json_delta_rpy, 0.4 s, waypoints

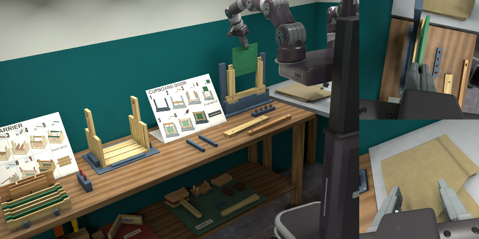R 529 -283 149, 84 0 -54, 0 -100 0, 62. L 627 115 402, 10 -40 -91, -97 -26 1, 5. Base. Camera -1279 1090 832, 89 -25 -38, -30 -95 -9

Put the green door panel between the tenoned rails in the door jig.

{"right": {"position": {"x": 0.1, "y": 0.1, "z": 0.0}}, "left": {"position": {"x": -0.9, "y": 0.6, "z": -58.3}, "rotation": {"roll": 0.0, "pitch": 0.0, "yaw": 0.1}, "grip": 0.00}, "base": {"forward": 0.0, "left": -0.1, "turn_left": 0.0}}
